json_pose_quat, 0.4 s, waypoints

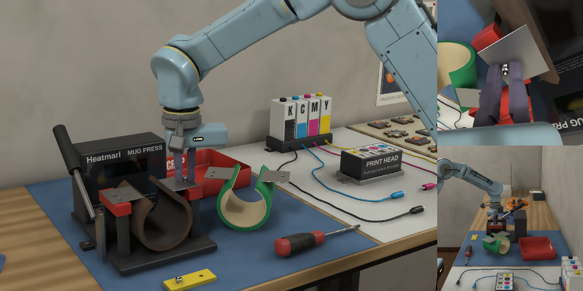R 475 331 126, 0 0 -100, 31 95 0, 10. Camera -409 760 497, 83 -47 -31, -49 -87 0
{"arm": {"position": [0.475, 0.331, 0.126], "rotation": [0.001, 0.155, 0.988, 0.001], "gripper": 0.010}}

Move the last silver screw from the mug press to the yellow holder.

{"arm": {"position": [0.470, 0.330, 0.126], "rotation": [0.003, -0.289, 0.957, 0.001], "gripper": 0.000}}
